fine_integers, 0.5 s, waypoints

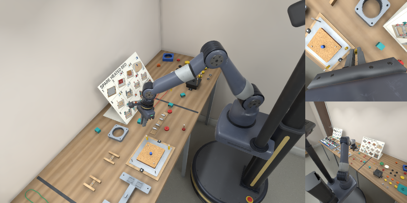R 532 342 923, 13 23 -97, 88 -47 1, 10. Base. Camera 108 883 1753, 39 -60 -70, -87 -49 -6
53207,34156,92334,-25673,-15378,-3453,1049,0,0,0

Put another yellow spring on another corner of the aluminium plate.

49400,51966,91375,-23279,-18330,-3192,28,2,8,-1
